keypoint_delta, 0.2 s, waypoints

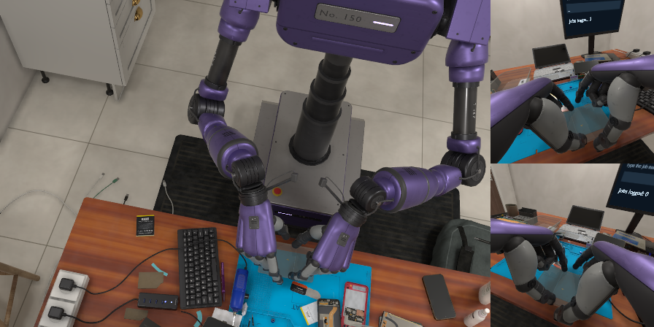R 232 1654 641, 44 89 -9, -17 -1 -98, 91, tips 26 2 218, 26 162 219, 11 76 130, -17 70 115, -37 68 104. L 279 1654 634, -48 87 7, 17 1 99, 54, tips 28 -26 218, 27 -137 220, 11 -76 117, -17 -71 104, -37 -71 94. Camera 1694, 6 85 52, 100 -7 0

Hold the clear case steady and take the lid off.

R500505500501500505499500496t500499500i500500500m500500500r500501500l500500500 L495498501503502485508502514t502453489i505547488m500499495r500499495l500499496
